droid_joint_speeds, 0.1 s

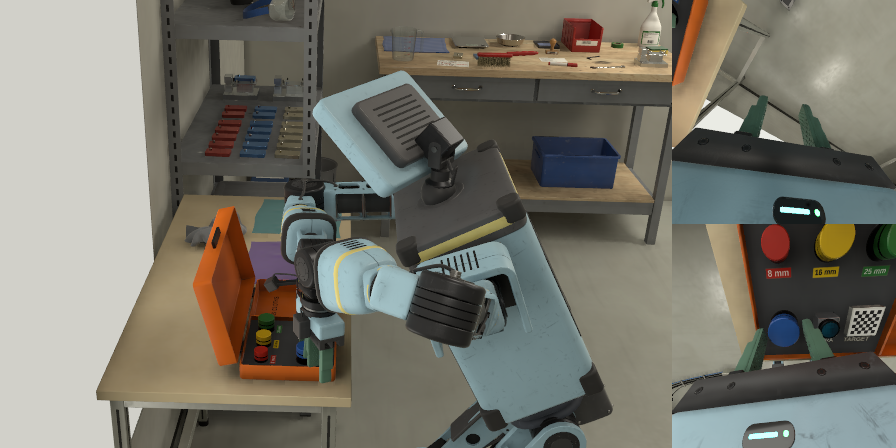R joints 115 5 -88 108 -97 93 -88, 377 57 64, 8 1 -100, 19 -98 0, 51. L joints 7 120 33 136 -63 77 -98, 341 294 166, -1 0 -100, -43 90 1, 45. Torso joints 392. Base. Camera 295 1613 1052, 2 -91 -41, -100 -3 3

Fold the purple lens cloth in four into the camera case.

[0.05, 0.00, 0.05, 0.00, 0.06, 0.04, 0.00, 0.54, 0.00, 0.00, 0.00, 0.00, 0.00, 0.00, 0.00, 0.59, 0.000, 0.000, 0.000, 0.00]
